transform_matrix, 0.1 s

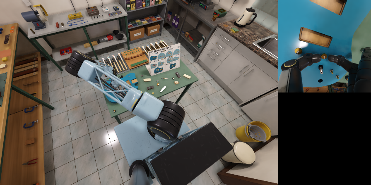R 668 70 50, -17 -4 -99, -95 -24 17, 18, tips 0 -22 158, 30 120 161, 0 20 160, -30 122 159. Camera -2 172 1117, 43 -23 -87, -48 -88 0
matrix: 0.247 -0.955 -0.166 0.668 -0.969 -0.243 -0.041 0.070 -0.002 0.171 -0.985 0.050; gripper: 0.018; thumb: 0.000 -0.022 0.158; index: 0.030 0.120 0.161; middle: 0.000 0.020 0.160; ring: -0.030 0.122 0.159

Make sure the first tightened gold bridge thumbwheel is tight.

matrix: 0.247 -0.955 -0.166 0.669 -0.969 -0.243 -0.041 0.070 -0.002 0.170 -0.985 0.060; index: 0.030 0.124 0.157; ring: -0.030 0.124 0.158
